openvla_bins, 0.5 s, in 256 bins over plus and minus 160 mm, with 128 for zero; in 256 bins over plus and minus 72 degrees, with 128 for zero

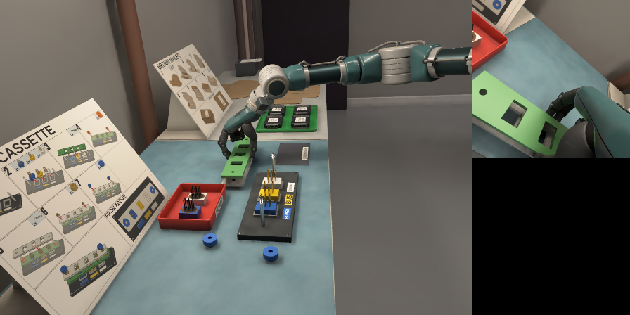R 11 -11 1058, 10 90 42, -98 1 22, 50, tips 15 14 124, 24 79 125, 6 79 125, -10 40 62, -21 40 56. Base. Camera 1325, -9 -90 -42

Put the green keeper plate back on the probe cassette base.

126 108 117 128 128 128 94 128 128 128 128 127 128 128 128 128 128 129 125 128 129 125 128 128 128
